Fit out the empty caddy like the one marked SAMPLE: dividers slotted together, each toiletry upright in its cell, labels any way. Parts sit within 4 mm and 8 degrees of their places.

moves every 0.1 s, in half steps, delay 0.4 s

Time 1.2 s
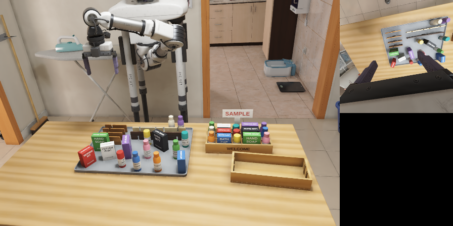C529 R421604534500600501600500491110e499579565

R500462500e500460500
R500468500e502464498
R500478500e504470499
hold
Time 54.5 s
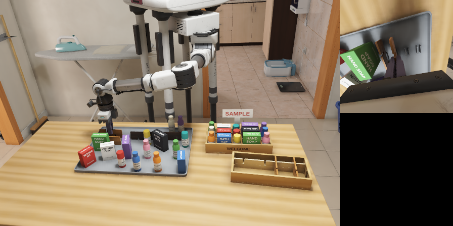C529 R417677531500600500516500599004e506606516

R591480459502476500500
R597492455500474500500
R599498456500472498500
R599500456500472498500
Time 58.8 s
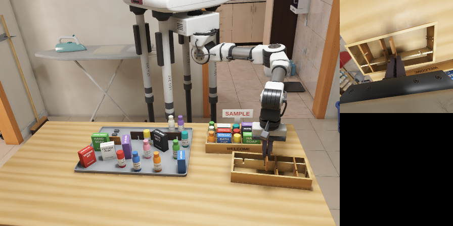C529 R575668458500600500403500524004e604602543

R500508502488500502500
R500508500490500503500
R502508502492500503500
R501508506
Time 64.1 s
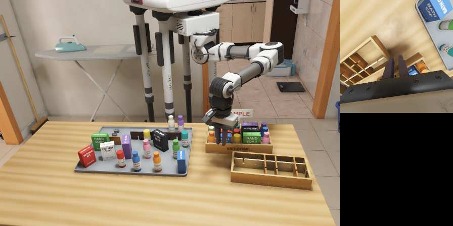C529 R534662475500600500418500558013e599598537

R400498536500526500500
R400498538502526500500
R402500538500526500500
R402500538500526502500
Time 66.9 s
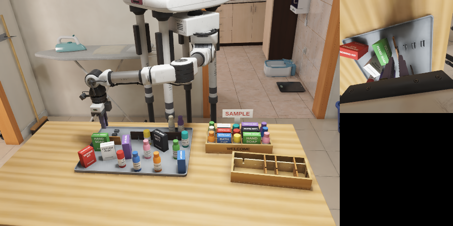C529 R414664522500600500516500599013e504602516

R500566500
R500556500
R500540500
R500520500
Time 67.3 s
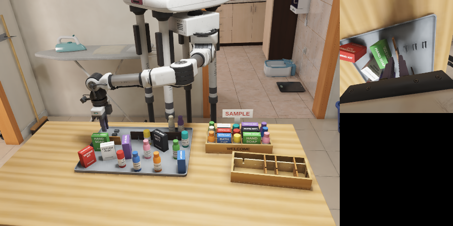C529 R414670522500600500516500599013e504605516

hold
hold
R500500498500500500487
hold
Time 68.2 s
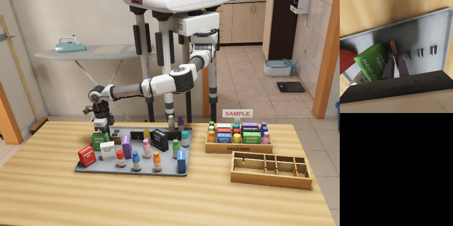C529 R414683522500600500516500599013e503611516

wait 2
R500472500
R500440500
R500412500
R504400499500498500500
R530412488500492500500
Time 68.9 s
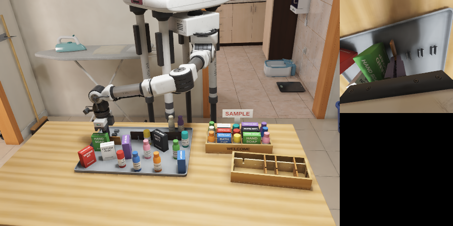C529 R414683522500600500516500599004e503611516

R558434476500484500500
R582460465502476500500
R595480459502470498500
R601494458500468498500
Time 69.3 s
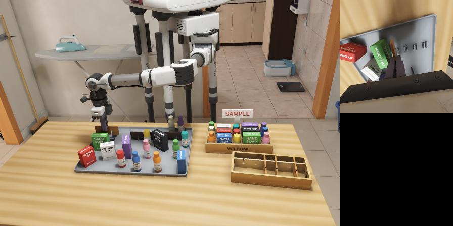C529 R414665522500600500515500599004e505602516

R603498458500470500500
R603500456500470500500
R601502456500470498500
R601502456502470498500
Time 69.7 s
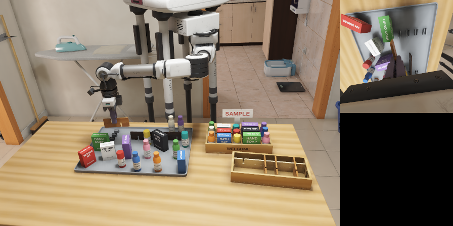C529 R431655515500600500498500600004e521596513

R601502456502470500500
R601500456500470500500e590506519
R601500458500468498500
R601502458500468498500
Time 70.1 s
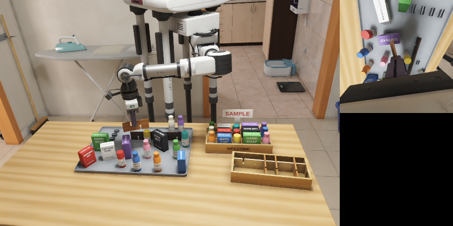C529 R453655505500600500475500597004e543595512

R601504456500470498500
R603502456500470500500
R603500456500470500500
R601502458500470500500
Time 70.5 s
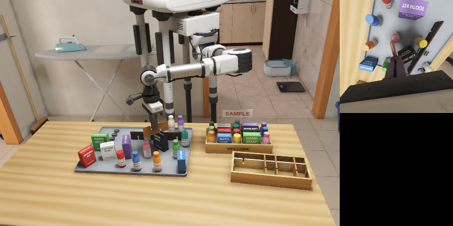C529 R475655496500600500453500588004e563595516

R601502458500470498500
R601502456500470498500
R601500456500470500500
R601502456498470500500
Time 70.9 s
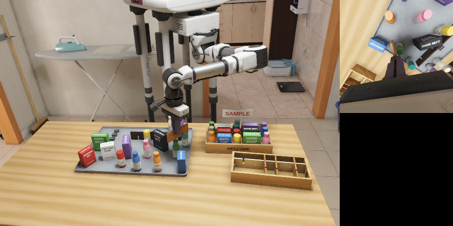C529 R497656486499600500434499575004e580595524

R601504458498470500500
R601508458500470500500
R601514458500470500500
R597526459500470498500
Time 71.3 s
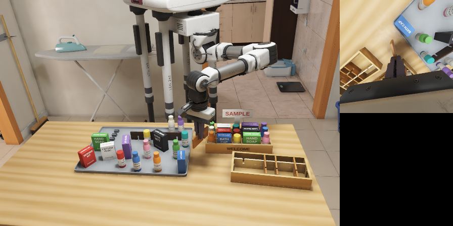C529 R520656476500600501419499558004e591595531

R588536462500474498500
R560540474500482500500
R530538486498490500500
R511528495
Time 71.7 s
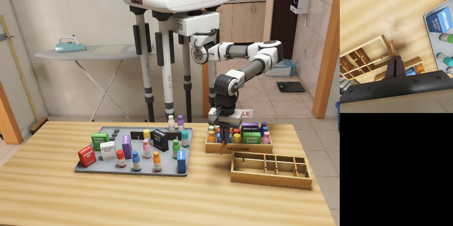C529 R542658467499600500407499538004e598597537

R504514499
hold
R500502500
hold
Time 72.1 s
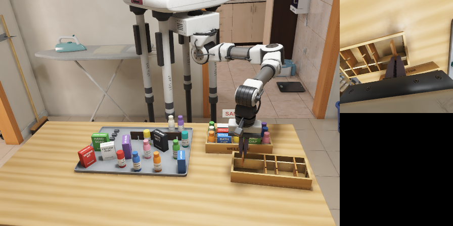C529 R555666461499600501403499524004e600601539

hold
hold
hold
hold
R500500500498498500500
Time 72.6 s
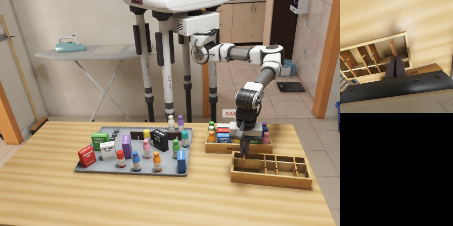C529 R556668461500600500403500524004e601602539

R502502500492498501500
R502504500488500502500
R502506500485500504500
R500508500487500504500
R500510502489500505500
R500510502490500503500
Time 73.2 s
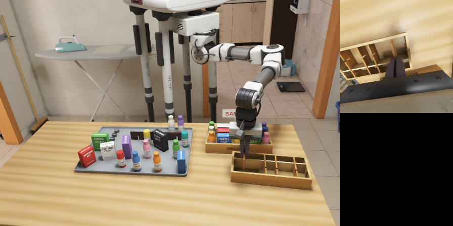C529 R556669461499600496403500523004e602602540

R501508504492500501500
R501506506
R501504504504500501500
R500506502508500499500
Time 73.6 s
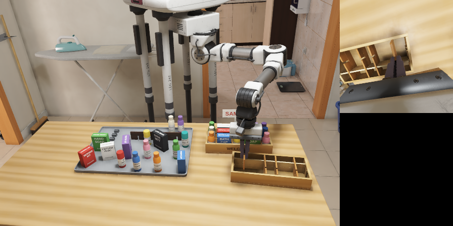C529 R556671461496599487403500523004e606604544

R500508500512500498500
R500508500515500496500
R500510500513500496500
R500510500510500497500
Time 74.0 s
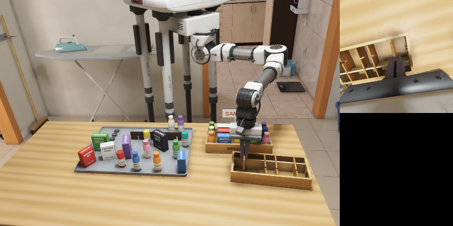C529 R556672462496599486403499523004e607604546

R500510500508500497500
R500512500506500499500
R500512500506500499500
R500512498
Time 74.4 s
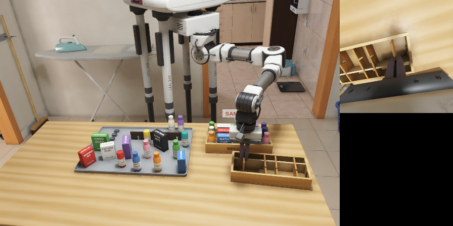C529 R556674461499600495403500523004e603604542

R500512500
R500512500
R500512500
R500512500
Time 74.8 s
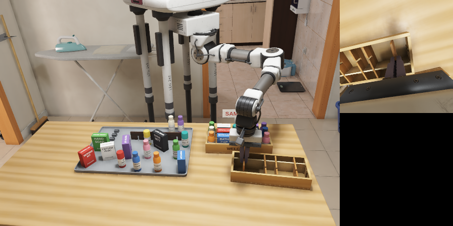C529 R556676461500600501403500523004e601605539

R500510500
R500510500
R500510500
R500512500
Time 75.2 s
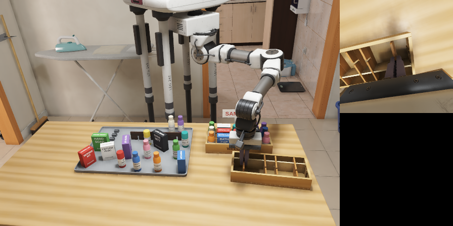C529 R556679461500600501403500523004e601607538

R500512500
R500510500
hold
hold
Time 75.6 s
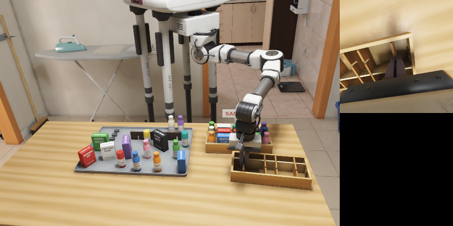C529 R556681461500600500403500523004e601608538

hold
R500500500
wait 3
R500500500500500500510
R500500500500500500509
hold
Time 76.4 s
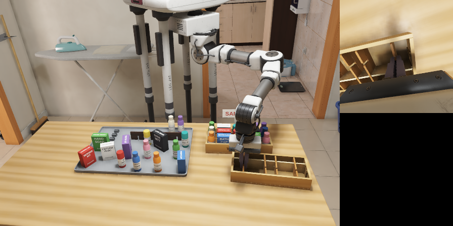C529 R556682461500600500403500523004e600609538

hold
hold
hold
hold
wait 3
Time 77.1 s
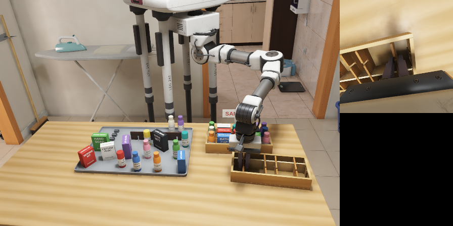C529 R556682461500600500403500523013e600609538

R502502500
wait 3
R498472500
R492446503500502500500
R464442523500516500500
R433452543500528500500
R418466553500534500500
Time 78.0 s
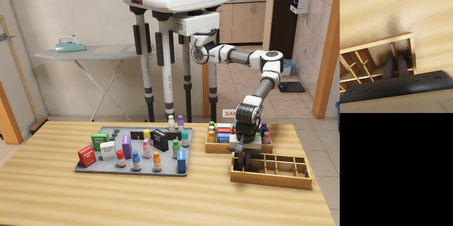C529 R556682461500600500403500523013e601609538

R413480556502538500500
R411488556502538500500
R411490556500538500500
R413492556500538500500
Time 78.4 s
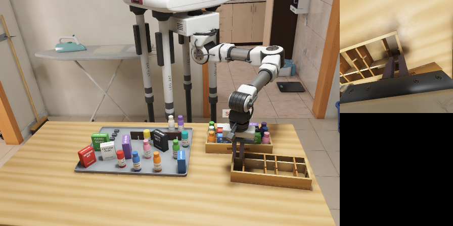C529 R549671466500600500406500534013e601602539

R411492558500538500500
R411494558502538500500
R411494556502536500500
R413492556500536500500
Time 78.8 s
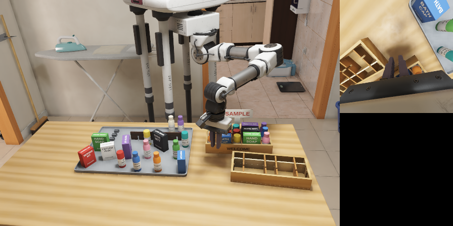C529 R530668479500600500419500559013e598599537

R413492558500538502500
R411492558502538502500e451506465
R411494556502538500500e439506461
R411494556500538500500e433500462
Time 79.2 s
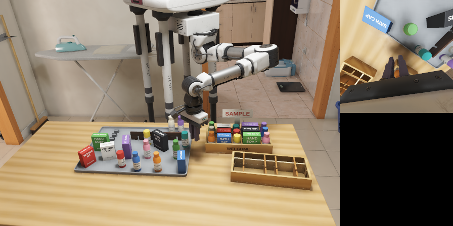C529 R510666491501600500439500579013e591598531

R411492558500538500500e428500463
R413494558500538500500e422498467
R413496556500536500500e417498470
R411500556500536502500
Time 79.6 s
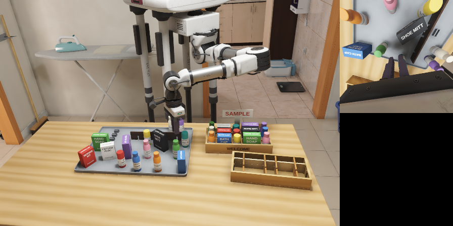C529 R491664504500600500465500594013e579598523

R415504554502536502500
R437514541502528500500
R460518527500516500500
R480514513500508502500
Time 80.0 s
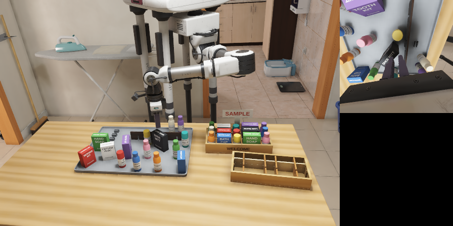C529 R472663517501600500493500600013e562597515

R491508507500504502500
R495504503500502500500
hold
hold
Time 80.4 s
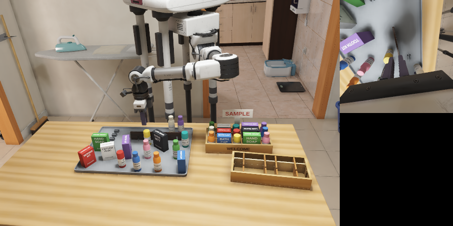C529 R458666526501600500513500599013e547599512

hold
hold
R500522500
R500546502
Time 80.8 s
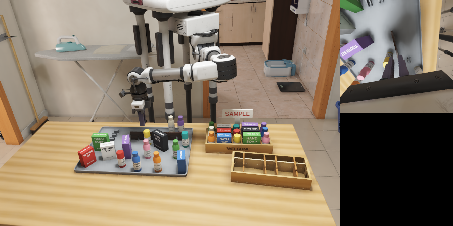C529 R457667527500600500516500599013e545600512

R500558502
R500558502
R500550500
R500534500
R500518500
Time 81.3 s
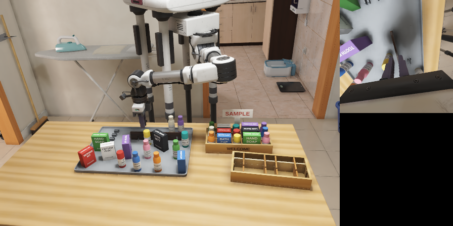C529 R457672527500600500515500599013e545602511

hold
hold
R500498500500500500487
hold
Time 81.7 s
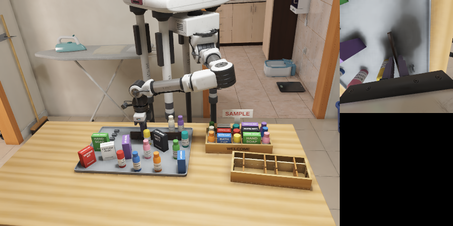C529 R457682527500600500515500599013e544607511

hold
hold
hold
hold
hold
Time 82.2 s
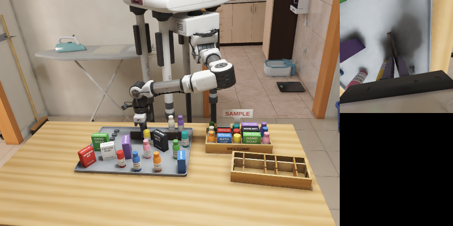C529 R457683527500600500515500599013e544608511

hold
R500474500
R500442500
R500416500
R505404497
R529416480500502500500
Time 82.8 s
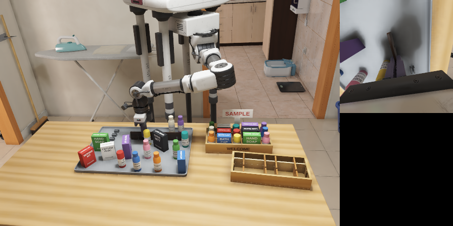C529 R457682527500600500515500599004e544608511

R558438464e562478515
R578462451
R587482444500502498500
R589492440
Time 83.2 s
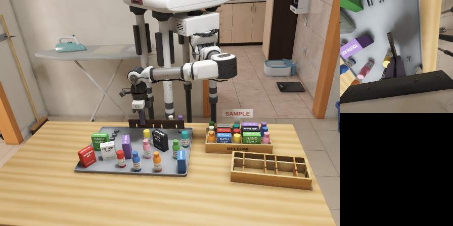C529 R458664527500600500516500599004e546599512

R589496440500502498500
R591498440
R591500440500502500500
R589500440
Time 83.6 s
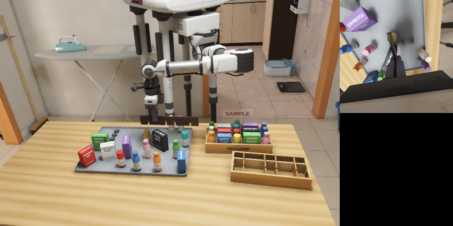C529 R475656515500600500517500598004e563596516

R589500440500502498500
R591500440
R591500440498502500500
R591500440498502500500e542514532
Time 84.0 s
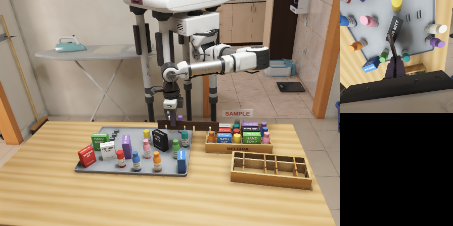C529 R495656502499600500519500598004e580597524

R589500440
R589500440500502498500
R591500440
R591500440
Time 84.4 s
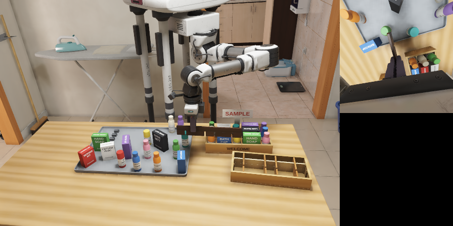C529 R514656489499600500520500598004e592598532

R589502442498502498500
R589506442
R589512442500502500500
R585526444500502500500
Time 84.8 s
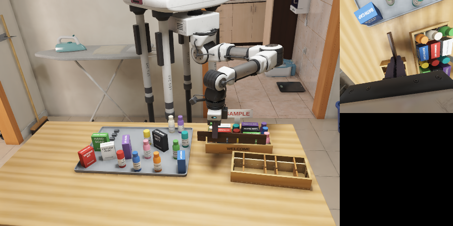C529 R534656475500600501521500598004e599600537

R576538448
R552542465
R525538483
R509528493
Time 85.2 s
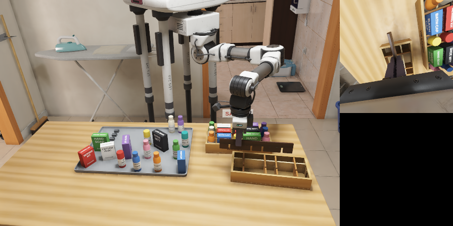C529 R553658463499600501523499597004e601602539

R503514496
R500506498
hold
hold
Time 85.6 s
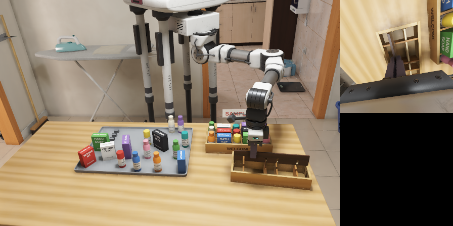C529 R563667456500600501523500597004e600606538

hold
hold
R500500500500502500500
hold
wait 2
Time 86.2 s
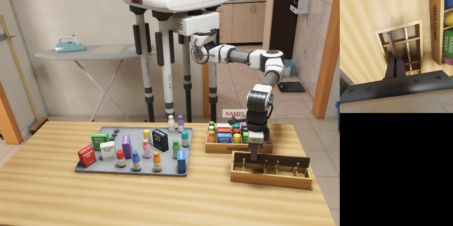C529 R563668456500600500523500597004e600607538

R500500502500500502500
R498500502501500504500
R498502502501502504500
R498504500501502506500
R500508500501500506500
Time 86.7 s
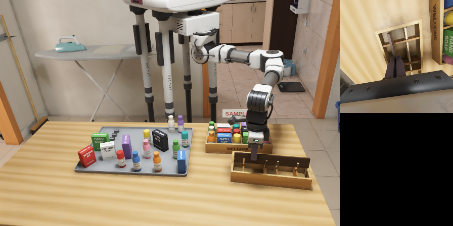C529 R563668456500600500524500597004e600607538

R502510500501500506500
R504508499
R506508499
R502510500500500498500
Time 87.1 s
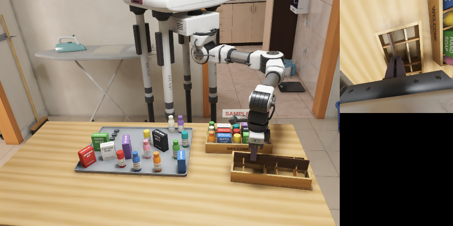C529 R563669456495600501525500597004e601608538

R500510500499500494500
R500510500499500494500
R500510500499500494500
R500510500
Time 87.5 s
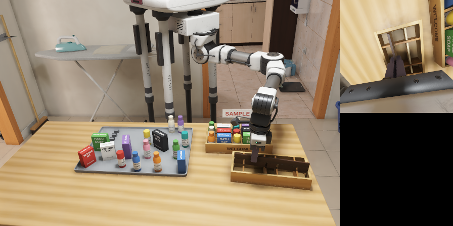C529 R564671456493600502525500597004e601610539

R500512500499500496500
R500512500
R500512500
R500512500500500498500
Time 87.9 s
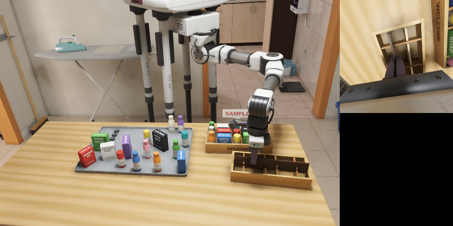C529 R563673456498600501524500597004e601610538

R500512500
R500510500
R502510500
R502512500
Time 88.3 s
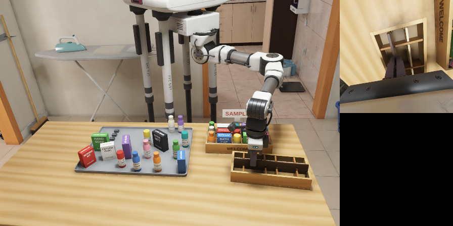C529 R563676456499600500524500597004e600611538

R502512500
R500512500
R500510500
R500510500
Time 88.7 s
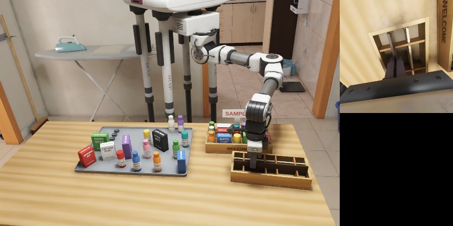C529 R563678456500600500524500597004e600612538

R502510500
R502512500
R502510500
hold
